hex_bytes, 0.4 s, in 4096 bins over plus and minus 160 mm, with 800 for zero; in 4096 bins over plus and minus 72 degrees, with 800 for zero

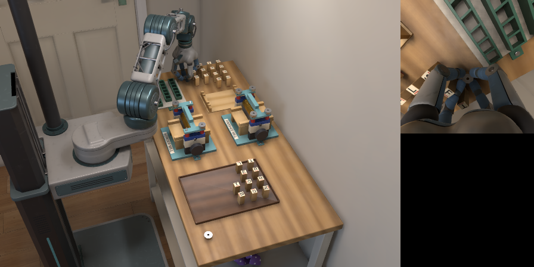R -64 1123 1597, 0 100 0, -42 0 91, 19, tips 0 -18 157, 20 0 157, 0 20 157, -18 0 156. Base. Camera 1141, 0 68 74, 100 0 0

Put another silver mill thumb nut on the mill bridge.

8017F75E4800800800F978007F380B82780080C80082C8177CF800811800800800
